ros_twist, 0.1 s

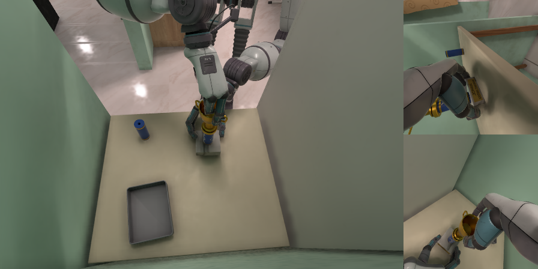R 722 61 241, 0 -1 -100, 88 47 -1, 37, tips 21 22 153, 22 105 156, 9 55 82. L 694 56 30, 84 26 -48, -29 96 1, 81, tips 21 -7 153, 29 -111 154, 4 -106 154. Base. Camera 1065 111 723, -46 -10 -88, -24 97 2

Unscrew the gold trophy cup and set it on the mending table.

right_twist: {linear: {x: -0.002, y: 0.000, z: 0.009}, angular: {x: -0.08, y: 0.06, z: 1.36}}
right_gripper: {position: 0.022}
right_thumb: {thumb_x: 0.000, thumb_y: 0.000, thumb_z: 0.000}
right_index: {index_x: 0.000, index_y: 0.000, index_z: 0.000}
right_middle: {middle_x: 0.000, middle_y: 0.000, middle_z: 0.000}
left_twist: {linear: {x: 0.000, y: 0.000, z: 0.000}, angular: {x: 0.00, y: 0.00, z: 0.00}}
left_gripper: {position: 0.066}
left_thumb: {thumb_x: 0.000, thumb_y: 0.000, thumb_z: 0.000}
left_index: {index_x: 0.000, index_y: 0.000, index_z: 0.000}
left_middle: {middle_x: 0.000, middle_y: 0.000, middle_z: 0.000}
cmd_vel: {linear: {x: 0.000, y: 0.000}, angular: {z: 0.00}}
